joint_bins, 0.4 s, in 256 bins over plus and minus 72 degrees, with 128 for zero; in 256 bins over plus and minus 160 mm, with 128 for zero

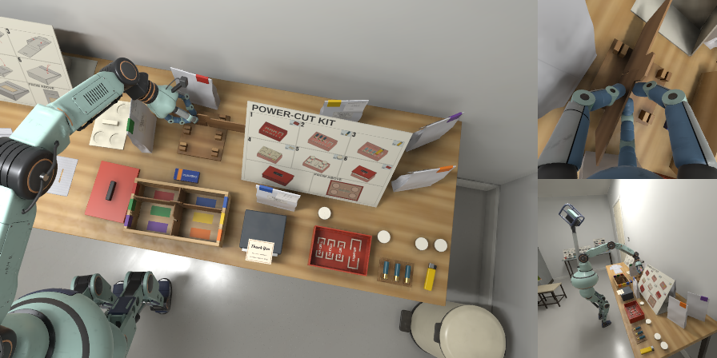R joints 23 62 59 140 -55 16, 550 -397 88, -14 -56 -82, -97 25 0, 12, tips 0 -12 147, 14 8 146, -13 7 147. Torso joints 284. Base. Camera 97 -597 1222, 21 -2 -98, -7 -100 0

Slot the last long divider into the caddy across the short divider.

128 129 127 128 127 128 7 128 127 128 124 126 128 128 127 128 128 128 128 128
